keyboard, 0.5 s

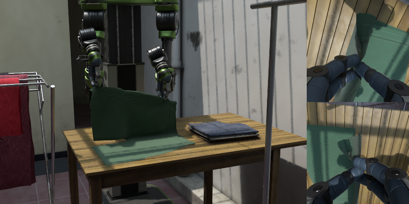R -279 219 1687, 1 100 0, -52 0 85, 0, tips 0 0 143, 12 2 146, -12 1 145. L 52 317 1825, 0 100 0, 60 0 -80, 0, tips 0 4 146, 12 -6 147, -12 -6 147. Base. Camera 1328, 0 18 98, 100 1 0

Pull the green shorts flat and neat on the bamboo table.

R> d8 f15 s25 L> d8 f12 s21
